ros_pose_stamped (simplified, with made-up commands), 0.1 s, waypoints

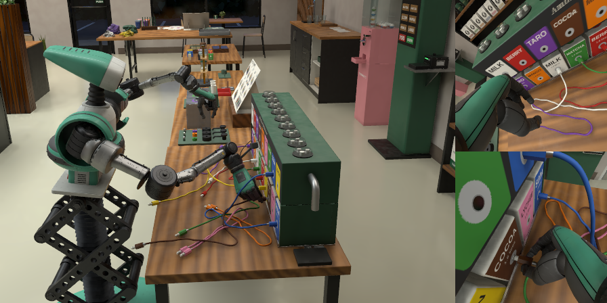R 661 -116 59, 53 19 -82, 2 -98 -21, 4, tips 17 32 124, 16 58 125, 7 45 63, -10 43 56, -22 42 50. L 469 332 262, 1 -1 -100, -98 -17 -1, 13, tips 15 -27 124, 15 -67 125, 7 -43 74, -10 -41 66, -21 -39 60. Base. Camera 480 -1735 875, 3 93 -36, 100 -4 -2
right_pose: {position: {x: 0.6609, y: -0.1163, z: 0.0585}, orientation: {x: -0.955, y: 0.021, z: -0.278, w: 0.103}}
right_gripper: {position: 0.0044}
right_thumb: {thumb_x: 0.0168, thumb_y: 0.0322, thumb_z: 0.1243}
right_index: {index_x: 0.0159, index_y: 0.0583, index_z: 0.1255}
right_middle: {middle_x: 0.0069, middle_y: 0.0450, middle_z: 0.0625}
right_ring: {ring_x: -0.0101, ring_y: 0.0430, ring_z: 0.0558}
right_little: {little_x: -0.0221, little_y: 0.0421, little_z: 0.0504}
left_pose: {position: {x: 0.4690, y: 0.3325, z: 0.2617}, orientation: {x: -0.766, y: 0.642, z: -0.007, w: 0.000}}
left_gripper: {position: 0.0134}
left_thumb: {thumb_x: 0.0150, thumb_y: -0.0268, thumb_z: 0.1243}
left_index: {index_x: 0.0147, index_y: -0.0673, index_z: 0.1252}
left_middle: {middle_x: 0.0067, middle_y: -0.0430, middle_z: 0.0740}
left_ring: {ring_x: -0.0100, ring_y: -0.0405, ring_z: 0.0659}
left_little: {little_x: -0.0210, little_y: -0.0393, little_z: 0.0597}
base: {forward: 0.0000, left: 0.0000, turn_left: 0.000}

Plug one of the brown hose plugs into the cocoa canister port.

right_pose: {position: {x: 0.6692, y: -0.1160, z: 0.0589}, orientation: {x: -0.956, y: 0.046, z: -0.273, w: 0.098}}
right_gripper: {position: 0.0000}
right_thumb: {thumb_x: 0.0200, thumb_y: 0.0564, thumb_z: 0.1153}
right_index: {index_x: 0.0207, index_y: 0.0333, index_z: 0.1135}
right_middle: {middle_x: 0.0068, middle_y: 0.0450, middle_z: 0.0629}
right_ring: {ring_x: -0.0098, ring_y: 0.0433, ring_z: 0.0553}
right_little: {little_x: -0.0214, little_y: 0.0412, little_z: 0.0508}
left_pose: {position: {x: 0.4704, y: 0.3327, z: 0.2607}, orientation: {x: -0.769, y: 0.639, z: -0.007, w: -0.001}}
left_thumb: {thumb_x: 0.0150, thumb_y: -0.0257, thumb_z: 0.1245}
left_index: {index_x: 0.0145, index_y: -0.0671, index_z: 0.1252}
left_middle: {middle_x: 0.0066, middle_y: -0.0431, middle_z: 0.0736}
left_ring: {ring_x: -0.0100, ring_y: -0.0405, ring_z: 0.0658}
left_little: {little_x: -0.0207, little_y: -0.0394, little_z: 0.0598}
base: {forward: -0.0001, left: 0.0001, turn_left: 0.000}
